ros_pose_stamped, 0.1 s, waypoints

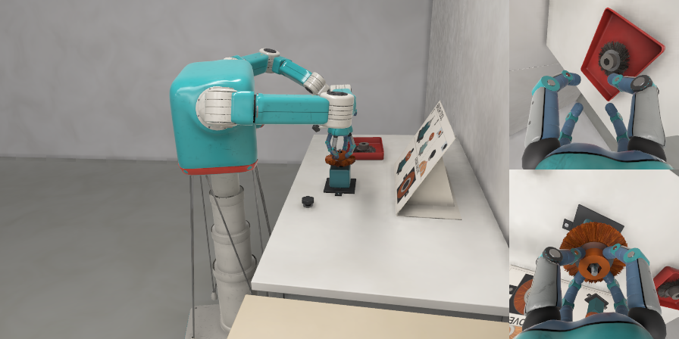R 417 37 131, 0 1 -100, 60 80 1, 38, tips 0 -25 122, 26 0 123, 0 26 123, -25 0 122. L 510 362 166, 65 13 -74, -29 -86 -41, 54, tips 0 34 123, 33 0 123, 0 -34 123, -34 0 123. Base. Camera 145 -1443 709, -2 92 -38, 100 -1 -8
right_pose: {position: {x: 0.4173, y: 0.0371, z: 0.1313}, orientation: {x: -0.315, y: -0.949, z: -0.004, w: 0.003}}
right_gripper: {position: 0.0375}
right_thumb: {thumb_x: 0.0000, thumb_y: -0.0254, thumb_z: 0.1220}
right_index: {index_x: 0.0256, index_y: 0.0000, index_z: 0.1225}
right_middle: {middle_x: 0.0000, middle_y: 0.0256, middle_z: 0.1225}
right_ring: {ring_x: -0.0253, ring_y: 0.0000, ring_z: 0.1222}
left_pose: {position: {x: 0.5097, y: 0.3621, z: 0.1661}, orientation: {x: -0.909, y: 0.214, z: -0.324, w: 0.150}}
left_gripper: {position: 0.0542}
left_thumb: {thumb_x: 0.0000, thumb_y: 0.0338, thumb_z: 0.1227}
left_index: {index_x: 0.0335, index_y: 0.0000, index_z: 0.1226}
left_middle: {middle_x: 0.0000, middle_y: -0.0337, middle_z: 0.1228}
left_ring: {ring_x: -0.0340, ring_y: 0.0000, ring_z: 0.1227}
base: {forward: 0.0000, left: 0.0000, turn_left: 0.000}

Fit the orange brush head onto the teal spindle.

right_pose: {position: {x: 0.4173, y: 0.0370, z: 0.1293}, orientation: {x: -0.315, y: -0.949, z: -0.002, w: 0.008}}
right_gripper: {position: 0.0459}
right_thumb: {thumb_x: 0.0000, thumb_y: -0.0312, thumb_z: 0.1220}
right_index: {index_x: 0.0314, index_y: 0.0000, index_z: 0.1225}
right_middle: {middle_x: 0.0000, middle_y: 0.0313, middle_z: 0.1225}
right_ring: {ring_x: -0.0311, ring_y: 0.0000, ring_z: 0.1222}
left_pose: {position: {x: 0.5106, y: 0.3614, z: 0.1662}, orientation: {x: -0.910, y: 0.215, z: -0.321, w: 0.150}}
left_gripper: {position: 0.0533}
left_thumb: {thumb_x: 0.0000, thumb_y: 0.0336, thumb_z: 0.1226}
left_index: {index_x: 0.0335, index_y: 0.0000, index_z: 0.1225}
left_middle: {middle_x: 0.0000, middle_y: -0.0338, middle_z: 0.1227}
left_ring: {ring_x: -0.0342, ring_y: 0.0000, ring_z: 0.1226}
base: {forward: 0.0007, left: 0.0000, turn_left: 0.000}
